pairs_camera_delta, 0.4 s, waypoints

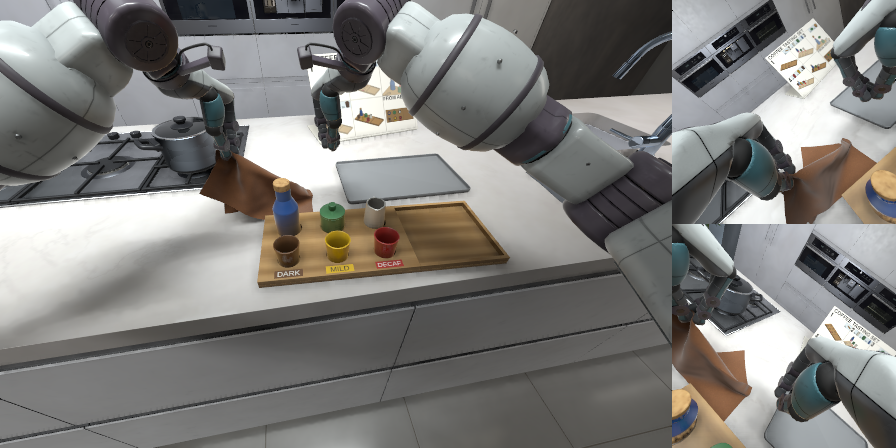R -13 -186 591, 1 74 67, -37 -62 69, 0, tips 20 51 153, 30 65 155, 6 64 154. L -230 -162 559, 0 74 67, -4 67 -74, 0, tips 21 -46 154, 33 -61 155, 6 -59 154. Base. Head 0 42. Camera 1361, 0 -74 -67

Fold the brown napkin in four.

R: position x=-26 y=+16 z=+34 rotation rx=-0.6 ry=-0.9 rz=-0.8 grip=+37 thumb thumb_x=+1 thumb_y=-27 thumb_z=+1 index index_x=+1 index_y=+28 index_z=+1 middle middle_x=+0 middle_y=+23 middle_z=+1 | L: thumb thumb_x=+4 thumb_y=-31 thumb_z=-13 index index_x=-5 index_y=+19 index_z=-9 middle middle_x=+1 middle_y=+8 middle_z=-4 | base forward=+0 left=+0 turn_left=+0.0
